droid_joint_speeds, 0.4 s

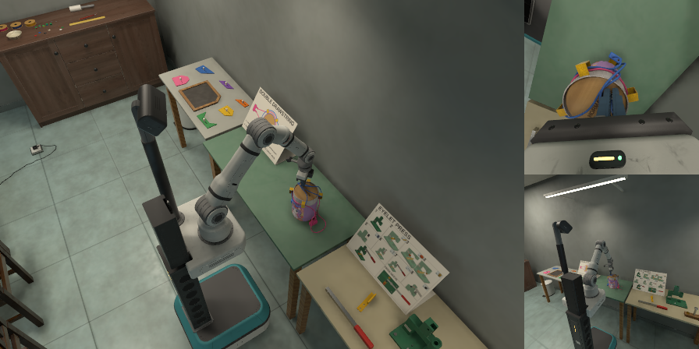R joints -4 37 107 0 36 -122, 582 37 201, 1 0 -100, 81 59 1, 3. Torso joints 611. Base. Camera -224 -936 1718, 33 57 -76, 86 -52 -2

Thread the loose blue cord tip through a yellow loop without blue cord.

[0.01, -0.08, 0.17, 0.01, -0.09, -0.58, 0.87, 0.000, 0.000, 0.000, 0.000]
